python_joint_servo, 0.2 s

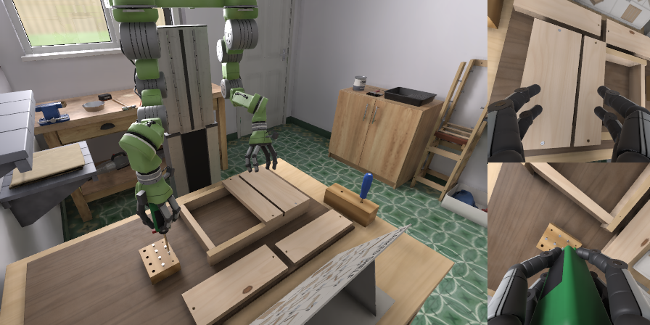R joints 20 -18 68 58 51 -135 -6, 463 -333 188, 2 0 -100, 80 60 2, 19, tips 20 -16 144, 18 18 146, -18 16 145, -18 -17 145. L joints -11 -62 54 106 31 -83 135, 356 111 157, 43 -21 -88, 12 -95 29, 87, tips 19 51 146, 18 -51 147, -18 -51 147, -18 51 147. Torso joints 836. Base. Camera 1035 -423 700, -72 47 -52, 55 83 -1
right.servo_j([0.345, -0.320, 1.188, 1.010, 0.891, -2.362, -0.106])
right.gripper.move(0.019)
right.move_thumb(0.020, -0.016, 0.144)
right.move_index(0.018, 0.018, 0.146)
right.move_middle(-0.018, 0.016, 0.145)
right.move_ring(-0.018, -0.017, 0.145)
left.servo_j([-0.197, -1.089, 0.947, 1.847, 0.545, -1.445, 2.354])
left.gripper.move(0.087)
left.move_thumb(0.019, 0.051, 0.146)
left.move_index(0.018, -0.051, 0.147)
left.move_middle(-0.018, -0.051, 0.147)
left.move_ring(-0.018, 0.051, 0.147)
torso.move(0.836)
base.move(0.000, 0.000, 0.000)

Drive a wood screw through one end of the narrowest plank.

right.servo_j([0.346, -0.337, 1.271, 0.984, 0.943, -2.434, -0.053])
right.gripper.move(0.004)
right.move_thumb(0.019, 0.020, 0.121)
right.move_index(0.018, -0.035, 0.103)
right.move_middle(-0.018, -0.034, 0.103)
right.move_ring(-0.014, 0.035, 0.103)
left.servo_j([-0.196, -1.091, 0.946, 1.849, 0.545, -1.444, 2.352])
left.move_thumb(0.019, 0.052, 0.146)
left.move_index(0.018, -0.052, 0.147)
left.move_middle(-0.018, -0.052, 0.147)
